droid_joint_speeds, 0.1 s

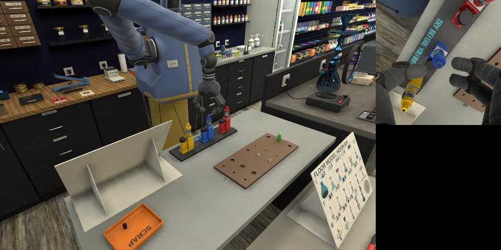R joints 121 23 -114 131 -64 15 151, 542 -29 177, 0 0 -100, 72 70 -1, 36, tips 0 -30 159, 15 29 160, -15 29 160. Torso joints 688. Base. Camera 1379 -538 640, -80 37 -48, 44 89 -5

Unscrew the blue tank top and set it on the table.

[-0.07, -0.01, -0.03, 0.00, 0.01, -0.08, 0.00, 0.81, 0.000, 0.020, 0.000, 0.000, -0.024, 0.000, 0.000, -0.024, 0.001, -0.001, 0.000, 0.000, 0.00]
